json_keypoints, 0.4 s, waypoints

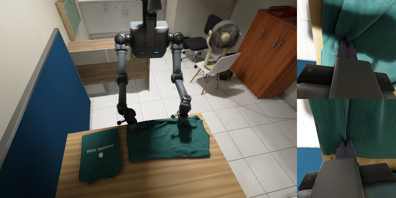R 658 -191 805, 1 0 -100, 93 36 1, 5. L 627 211 808, 1 0 -100, 99 11 1, 4. Base. Camera 1256 -118 1838, -66 6 -75, 9 100 1
{"right": {"points": [656.9, -191.3, 924.6, 646.0, -195.8, 804.6, 669.2, -187.0, 804.7]}, "left": {"points": [625.9, 211.4, 927.9, 639.2, 212.6, 808.0, 614.8, 209.9, 807.8]}, "base": [0.0, 0.0, 0.000]}

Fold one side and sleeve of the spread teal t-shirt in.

{"right": {"points": [649.5, -196.4, 942.4, 641.1, -199.3, 822.1, 664.6, -191.7, 822.8]}, "left": {"points": [623.8, 210.5, 953.9, 640.2, 211.7, 834.4, 615.9, 209.0, 833.6]}, "base": [0.1, 0.0, 0.000]}
